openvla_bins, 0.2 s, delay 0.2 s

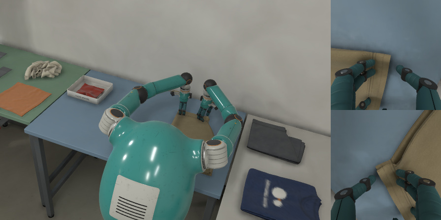R 235 37 2104, -5 73 68, -67 48 -57, 44, tips 0 -31 145, 12 30 147, -12 30 147. L 108 -2 2136, -4 74 67, 19 -65 74, 45, tips 0 31 145, 12 -31 146, -12 -31 146. Base. Camera 2093, 9 -80 -60

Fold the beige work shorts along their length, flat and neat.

127 129 126 128 127 129 95 128 128 128 128 128 128 128 128 128 127 129 126 126 128 128 94 128 128 128 128 128 128 128 128 128 128 128 128
